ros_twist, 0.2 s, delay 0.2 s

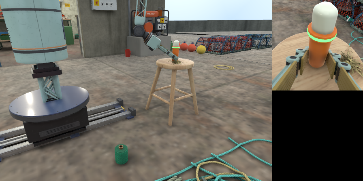R 884 -243 483, 68 -45 -57, -56 -83 0, 46. Camera -73 -1212 740, 49 79 -37, 85 -53 -1

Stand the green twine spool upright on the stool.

twist: {linear: {x: 0.000, y: 0.000, z: 0.000}, angular: {x: 0.00, y: 0.00, z: 0.00}}
gripper: {position: 0.086}
